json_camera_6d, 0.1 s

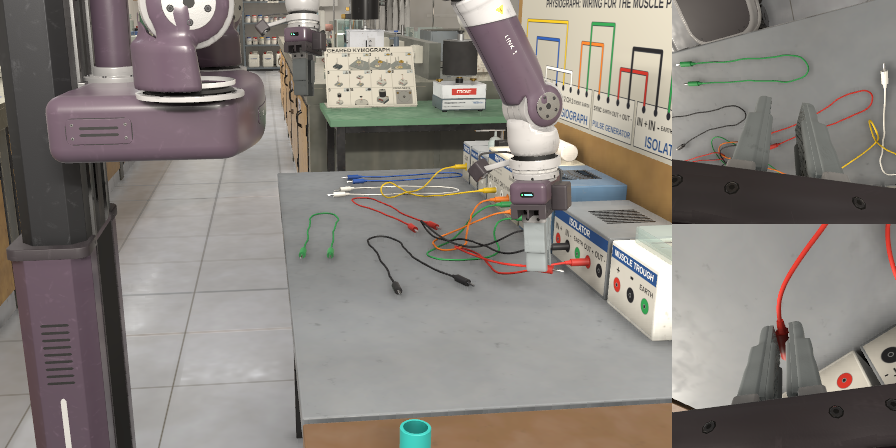R 292 53 1100, 10 97 23, 47 -24 85, 11. L -66 -279 1591, 2 100 9, 33 -9 94, 24. Base. Camera 1217, -1 -96 -28
{"right": {"position": [0.292, 0.053, 1.100], "rotation": [-0.879, -0.022, 0.476, 0.467, -0.245, 0.850], "gripper": 0.011}, "left": {"position": [-0.066, -0.279, 1.591], "rotation": [-0.945, -0.015, 0.327, 0.327, -0.091, 0.941], "gripper": 0.024}, "base": [0.000, 0.000, 0.000]}

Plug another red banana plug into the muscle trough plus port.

{"right": {"position": [0.329, 0.058, 1.100], "rotation": [-0.991, 0.092, 0.096, 0.067, -0.282, 0.957], "gripper": 0.000}, "left": {"position": [-0.066, -0.279, 1.591], "rotation": [-0.945, -0.015, 0.327, 0.327, -0.090, 0.941], "gripper": 0.024}, "base": [0.000, 0.000, 0.000]}
